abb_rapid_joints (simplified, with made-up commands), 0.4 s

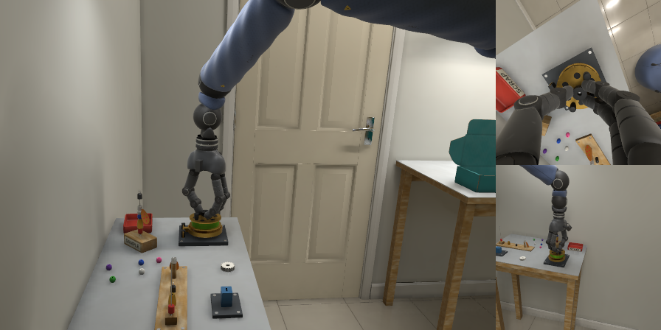R joints 101 9 120 89 58 11 37, 666 -734 83, 0 0 -100, -69 72 0, 13, tips 0 -19 176, 15 15 176, -15 18 177. Torso joints 814. Base. Camera 1007 336 505, -39 -89 -25, -92 39 5
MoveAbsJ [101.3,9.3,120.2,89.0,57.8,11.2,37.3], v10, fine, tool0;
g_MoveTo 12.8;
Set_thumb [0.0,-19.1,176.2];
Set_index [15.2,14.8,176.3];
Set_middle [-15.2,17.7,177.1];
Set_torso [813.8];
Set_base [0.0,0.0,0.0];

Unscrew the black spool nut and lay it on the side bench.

MoveAbsJ [97.3,7.3,114.8,88.0,64.5,7.7,-4.9], v60, fine, tool0;
g_MoveTo 0.0;
Set_thumb [0.0,-5.2,170.4];
Set_index [15.2,10.1,174.6];
Set_middle [-15.2,9.7,174.3];
